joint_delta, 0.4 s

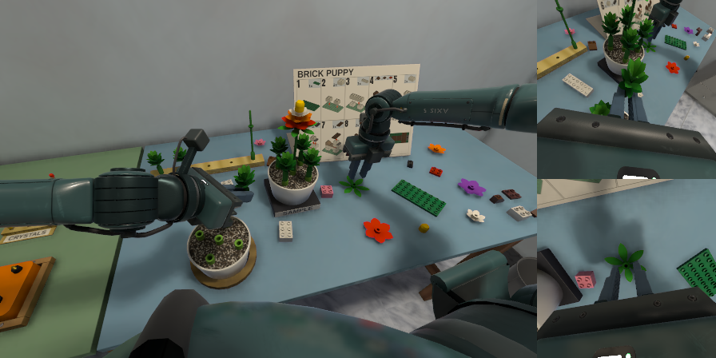R joints 102 65 -122 87 -84 69 -151, 467 -425 49, 0 0 -100, -16 -99 0, 24. L joints 95 30 -104 126 -137 39 -122, 393 -76 171, 36 -71 -61, -89 -46 0, 8. Torso joints 349. Base. Head -19 45. Camera 106 -27 499, 67 -23 -71, -33 -94 0

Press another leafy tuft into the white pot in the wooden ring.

R499499500499500499500500 L471584420554471383388492 B500500500
